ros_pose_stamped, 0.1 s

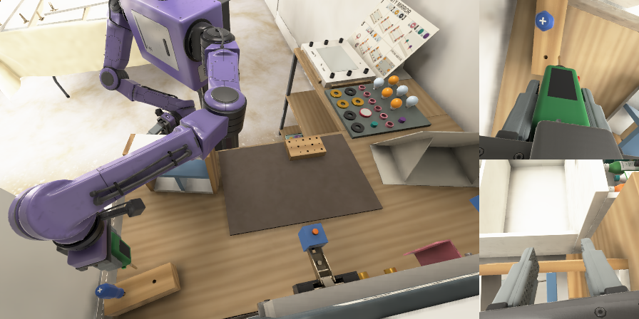R 337 102 113, 99 13 -4, -1 -16 -99, 50. L 614 458 294, 9 -2 -100, -49 -87 -3, 46. Base. Camera 509 736 799, -41 -38 -83, -67 74 -2
right_pose: {position: {x: 0.3370, y: 0.1018, z: 0.1129}, orientation: {x: -0.577, y: 0.430, z: -0.499, w: 0.483}}
right_gripper: {position: 0.0503}
left_pose: {position: {x: 0.6137, y: 0.4578, z: 0.2945}, orientation: {x: -0.967, y: 0.253, z: -0.044, w: 0.003}}
left_gripper: {position: 0.0462}
base: {forward: 0.0000, left: 0.0000, turn_left: 0.000}

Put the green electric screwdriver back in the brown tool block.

right_pose: {position: {x: 0.3369, y: 0.1013, z: 0.1131}, orientation: {x: -0.577, y: 0.430, z: -0.498, w: 0.483}}
left_pose: {position: {x: 0.6237, y: 0.4928, z: 0.2732}, orientation: {x: -0.971, y: 0.240, z: -0.001, w: 0.000}}
left_gripper: {position: 0.0359}
